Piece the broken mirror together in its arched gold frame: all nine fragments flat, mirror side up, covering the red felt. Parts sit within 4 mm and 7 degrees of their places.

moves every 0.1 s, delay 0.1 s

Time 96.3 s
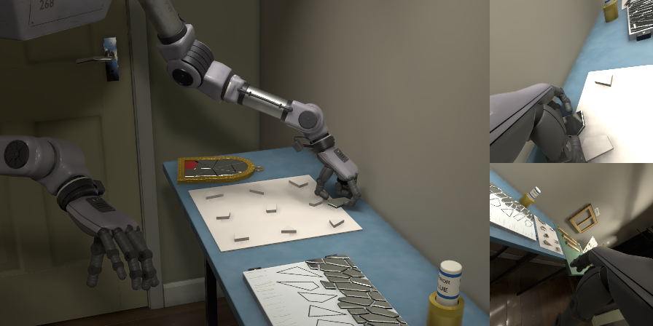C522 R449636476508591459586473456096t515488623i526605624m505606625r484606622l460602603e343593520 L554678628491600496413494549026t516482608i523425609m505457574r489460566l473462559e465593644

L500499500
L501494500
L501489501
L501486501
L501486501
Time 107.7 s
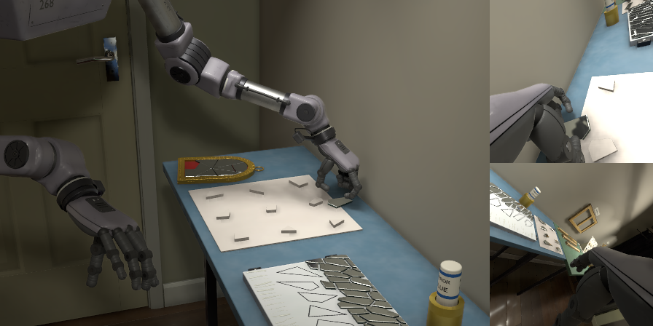C522 R449636476508591459586473456096t515488623i526605624m505606625r484606622l460602603e343593520 L555673629492600497413494549026t515482608i523425610m505457574r489460566l473462560e464592647

L498510499500500501500
L499510499
L499508500
L500506500
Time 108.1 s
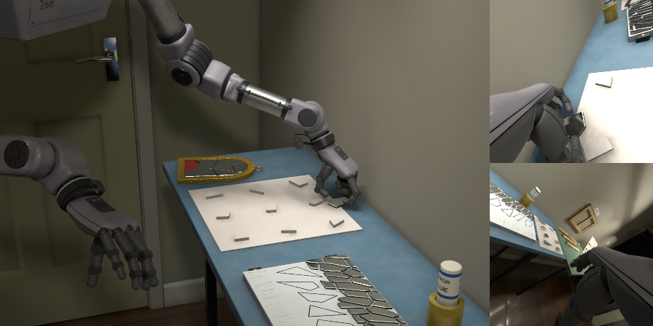C522 R449636476508591459586473456096t515488623i526605624m505606625r484606622l460602603e343593520 L554677628491600497413494549026t515482608i523425610m505457574r489460566l473462560e465593645

hold
L500501500
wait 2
Lt500495500i500504500
L500500500500501500500t500494500i500505500
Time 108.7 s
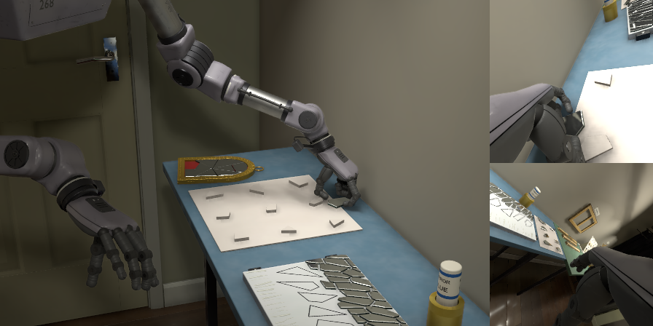C522 R449636476508591459586473456096t515488623i526605624m505606625r484606622l460602603e343593520 L554678628491600497413494549026t515482608i523425610m505457574r489460566l473462560e466593644

Li500505500
L500500500499500499500t500498500i500505500
Lt501496499i500506498m500500499r500500499l500500499
L499500501500499500500t501490497i499511495m500500497r500500497l500500497
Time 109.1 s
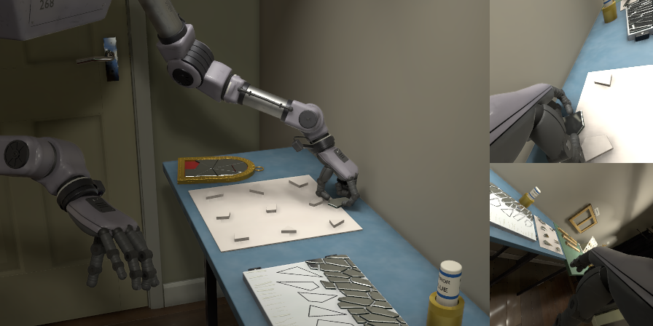C522 R449636476508591459586473456096t515488623i526605624m505606625r484606622l460602603e343593520 L554678628492600496413495549021t515479609i523430610m505457574r489460566l473462560e465593645

Lt502483494i499515492
Lm500500497r500500497l500500498
L501497500t503482493i499517492m500500497r500500497l500500498
L500493500500501500500m500500497l500500498
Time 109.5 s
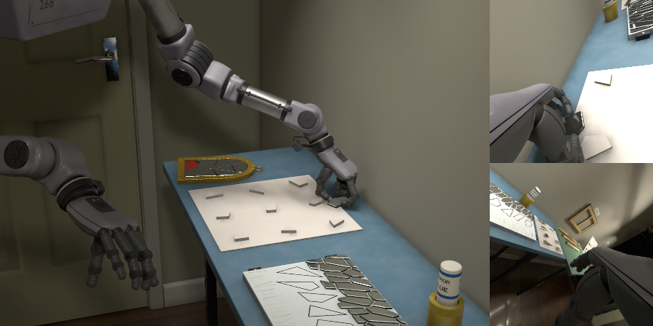C522 R449636476508591459586473456096t515488623i526605624m505606625r484606622l460602603e343593520 L554678628491600496413494549021t515479609i523430610m505457570r489460562l473462556e465593645

L497486503500503500500m500500497r500500497l500500498
L490480508500507499500
L478480516499515498500m500500497r500499497l500499498
L466482522499523498500
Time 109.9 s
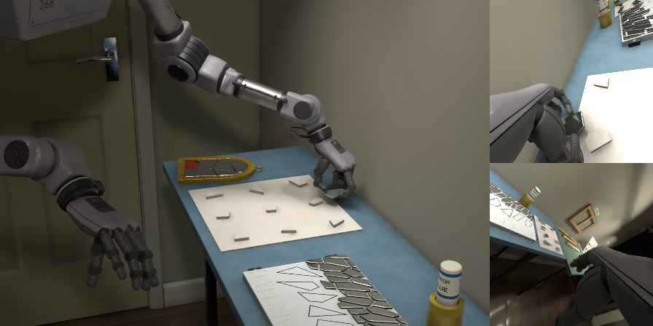C522 R449636476508591459586473456096t515488623i526605624m505606625r484606622l460602603e343593520 L549671632493600497419496559021t515478609i523430610m505457567r489460559l473462554e460589655

L459486526499528498500m500500497r500499498l500499498
L457490527498530498500
L457494528498529498500
L457495528498530498500m500499499r500499499l500499499
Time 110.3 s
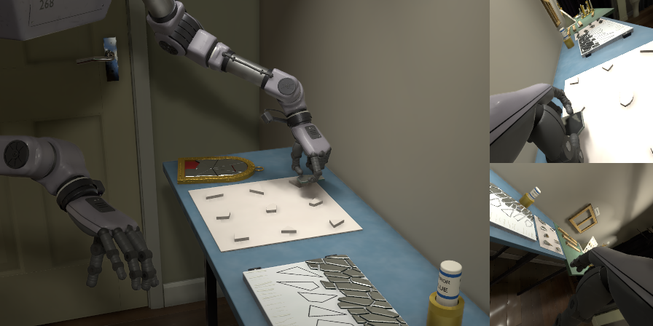C522 R449636476508591459586473456096t515488623i526605624m505606625r484606622l460602603e343593520 L532666643495600498450499586021t515478609i523430610m505457564r488459557l472461552e455576674

L457497528499530499500
L458498529499530499500
L457498529499530499500
L457498529499530499500
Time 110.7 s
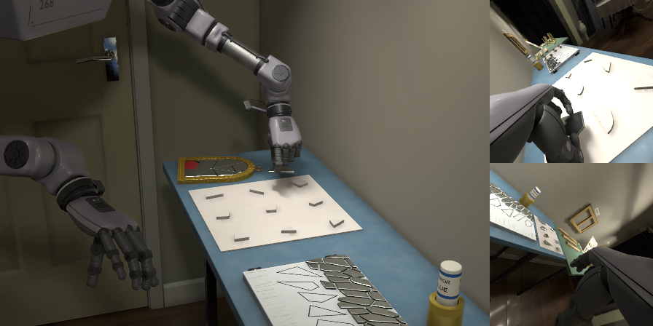C522 R449636476508591459586473456096t515488623i526605624m505606625r484606622l460602603e343593520 L514665655498600499491501600021t515478609i523430610m505456563r488458556l472460551e455564683

L457499528500529500500
L456499529500530500500
L457499529500530500500
L458499529500530500500
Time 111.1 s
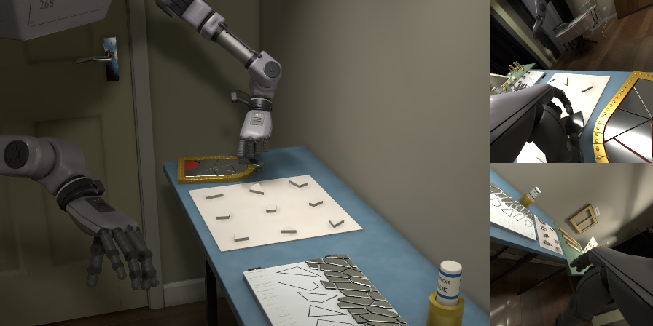C522 R449636476508591459586473456096t515488623i526605624m505606625r484606622l460602603e343593520 L498665665499600499528501596021t515478609i523430610m505456563r488458556l472460551e454559687

L457499529500530500500
L457500528500529500500
L457502528500529500500
L457504528500530500500
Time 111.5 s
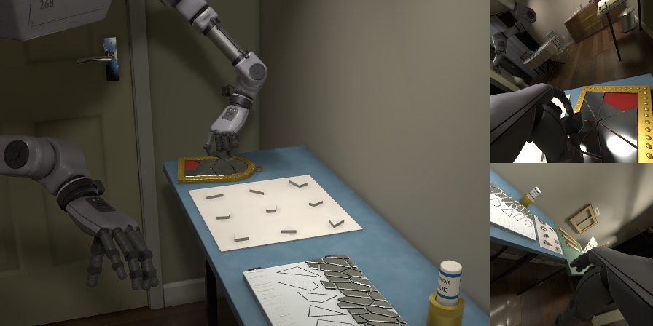C522 R449636476508591459586473456096t515488623i526605624m505606625r484606622l460602603e343593520 L478665679499600500570501572021t515478609i523430610m505456563r488458556l472460551e450552691

L459508528500529500500
L462512525500526501500
L472515518500519501500
L482517511501512500500
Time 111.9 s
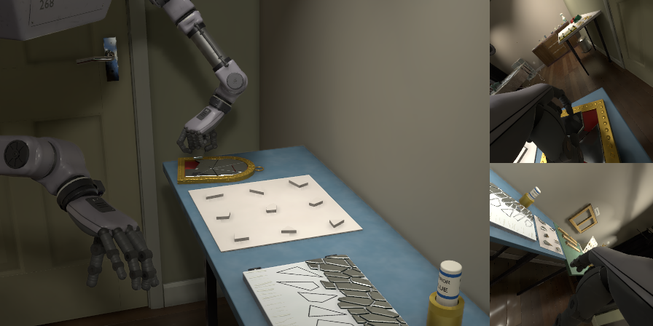C522 R449636476508591459586473456096t515488623i526605624m505606625r484606622l460602603e343593520 L462669689499600499591502541021t515478609i523430610m505456563r488458556l472460551e442555691

L492514505501506500500
L497510502
hold
hold
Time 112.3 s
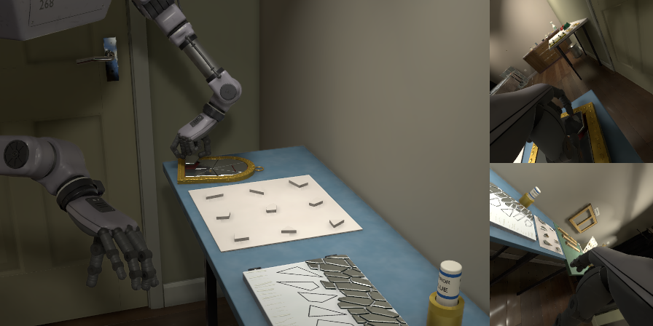C522 R449636476508591459586473456096t515488623i526605624m505606625r484606622l460602603e343593520 L460673690499600499593501536021t515478609i523430610m505456563r488458556l472460551e439560688

hold
hold
L500504500503501500500
L499507500504501500500
L499506499503500500500
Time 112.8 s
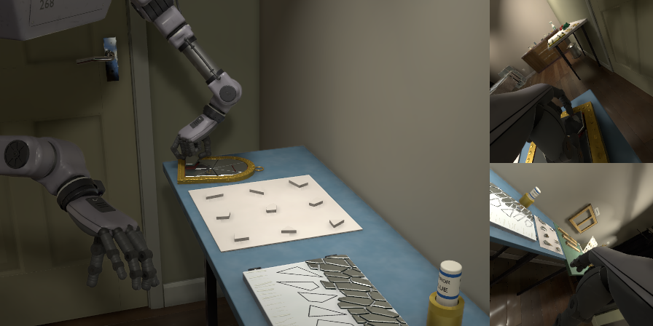C522 R449636476508591459586473456096t515488623i526605624m505606625r484606622l460602603e343593520 L460675690499600503593500536021t515478609i523430610m505456563r488458556l472460551e438562687

L500504500
hold
L500503500
L500502500
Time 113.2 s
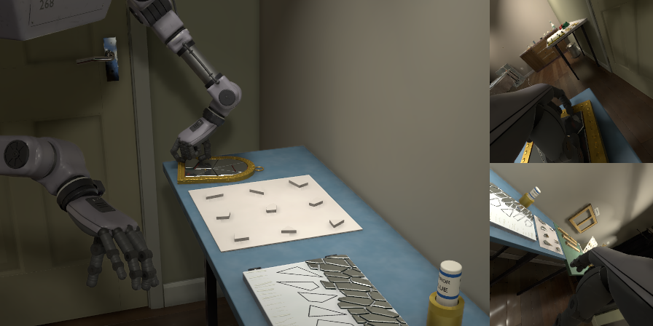C522 R449636476508591459586473456096t515488623i526605624m505606625r484606622l460602603e343593520 L460676691499600504593500536021t515478609i523430610m505456563r488458556l472460551e437564686

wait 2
Lt502486495i499513494
L500500500499500499500t501495499i500505499
Lt500501500i500499500
L500499500
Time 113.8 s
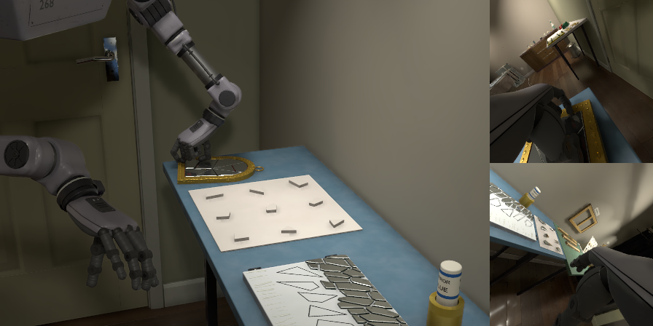C522 R449636476508591459586473456096t515488623i526605624m505606625r484606622l460602603e343593520 L460676691499600503593499536021t515479609i523430610m505456563r488458556l472460551e437564686

L500498500t500502500i500498500
L500497500i500497500m500501503r500501502l500501502
L500494500i500498500m500500506r500501505l500501504
L500490500501500500500m500501507r500502506l500501504
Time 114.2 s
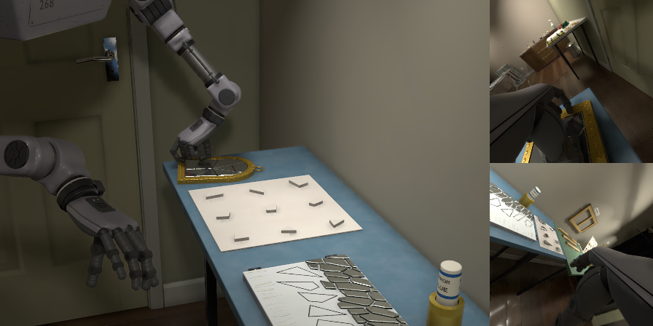C522 R449636476508591459586473456096t515488623i526605624m505606625r484606622l460602603e343593520 L460676690500600503593499536023t515480609i523428610m505456564r488458556l472460552e437563687

L501482500m500500506r500502506l500501505
L500475499m500500505r500501505
L500476499l500501503
L500484499m500500502
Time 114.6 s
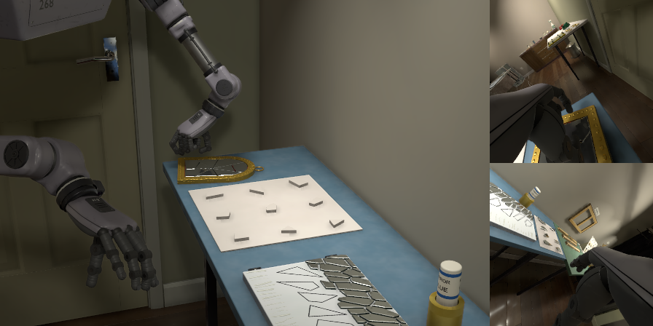C522 R449636476508591459586473456096t515488623i526605624m505606625r484606622l460602603e343593520 L460667690500600505593499536024t515481609i523427610m505456573r489460565l473462558e443549693

L500492499r500500501
L500497500
hold
hold
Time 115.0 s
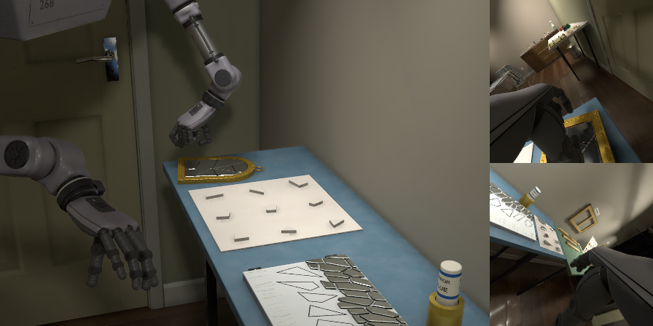C522 R449636476508591459586473456096t515488623i526605624m505606625r484606622l460602603e343593520 L460664690500600504593499536024t515481609i523427610m505456574r489460566l473462559e446545694

L504492501499500501500t501501499i500499499
L508484503499500502500t501505500i501495500
L520478508497500506500t500508504i500492505
L528476511494500510500t500510510i501490510
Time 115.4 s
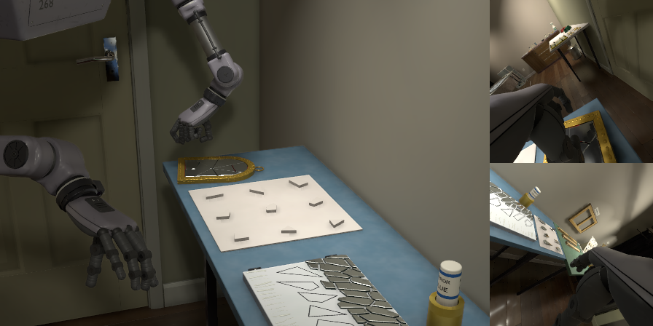C522 R449636476508591459586473456096t515488623i526605624m505606625r484606622l460602603e343593520 L462660691497600503593501536029t516483609i524424610m505456574r489460566l473462559e454540694

L529476510492500513500t500511513i501490513
L525480508492500515500t500510511i501490510
L516487504494500513500t500509506i501491505
L510492501495500510500t500510502i501491502
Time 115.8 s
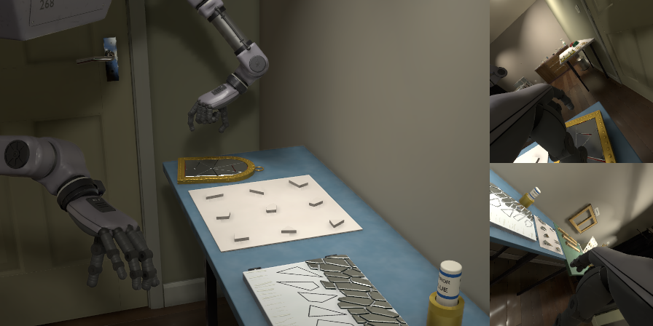C522 R449636476508591459586473456096t515488623i526605624m505606625r484606622l460602603e343593520 L473650694479597492591522535050t515497623i525409625m505456574r489460566l473462559e456550690

Lt500510500i501491500
L501499500499500502500t500510499i501491499
Lt500507499
hold
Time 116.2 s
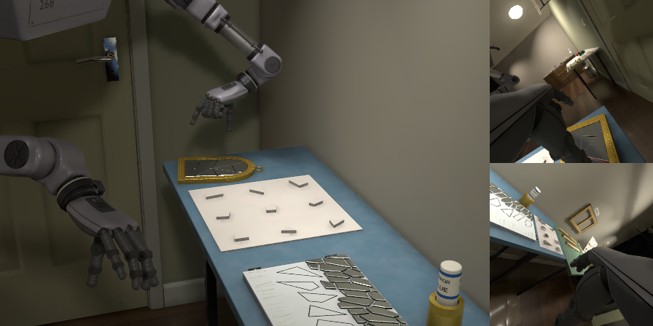C522 R449636476508591459586473456096t515488623i526605624m505606625r484606622l460602603e343593520 L474649695472596489589530534069t515510624i526396625m505456574r489460566l473462559e457554688

hold
hold
hold
hold
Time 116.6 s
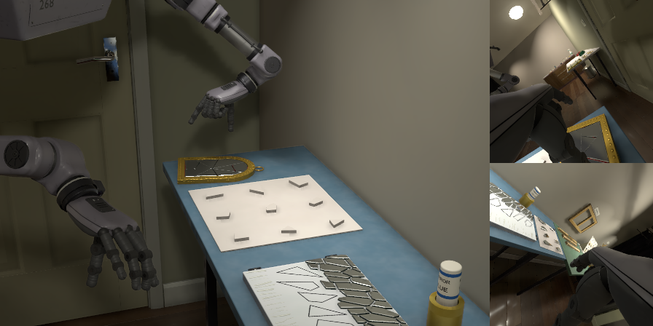C522 R449636476508591459586473456096t515488623i526605624m505606625r484606622l460602603e343593520 L474649695473596489589530534071t515512623i526395625m505456574r489460566l473462559e457554688

hold
hold
hold
hold
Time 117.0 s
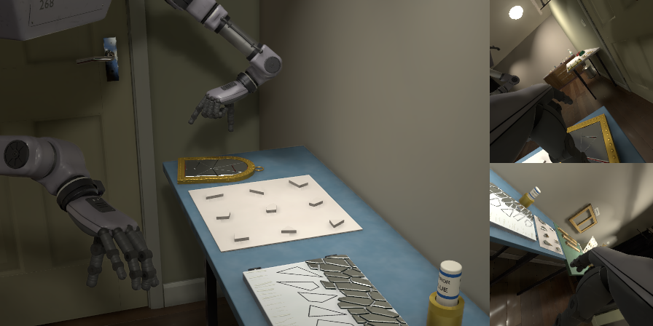C522 R449636476508591459586473456096t515488623i526605624m505606625r484606622l460602603e343593520 L474649695473596489589529534071t515512623i526395625m505456574r489460566l473462559e457554688

hold
hold
hold
hold
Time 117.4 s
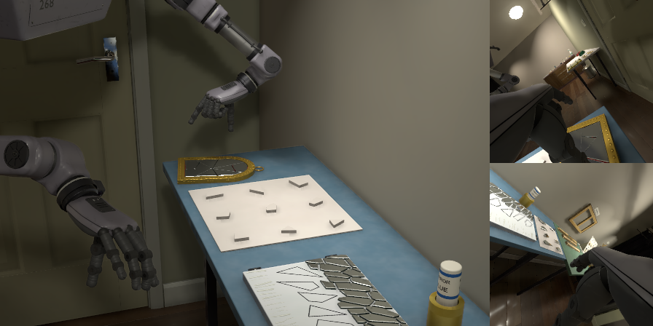C522 R449636476508591459586473456096t515488623i526605624m505606625r484606622l460602603e343593520 L474649695473596489589529534071t515512623i526395625m505456574r489460566l473462559e457554688

done
